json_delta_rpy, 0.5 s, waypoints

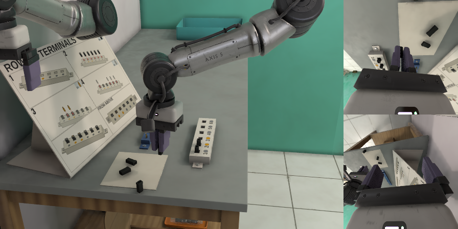R 507 -246 265, 0 0 -100, 0 -100 0, 94. L 378 21 75, 0 -1 -100, -21 -98 0, 8. Camera 1155 193 519, -89 -16 -42, -17 99 -2

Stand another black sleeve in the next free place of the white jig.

{"right": {"position": {"x": -0.8, "y": 0.2, "z": -0.4}}, "left": {"position": {"x": -110.4, "y": 64.9, "z": -2.1}, "rotation": {"roll": 0.5, "pitch": 0.4, "yaw": 10.2}, "grip": 0.00}}
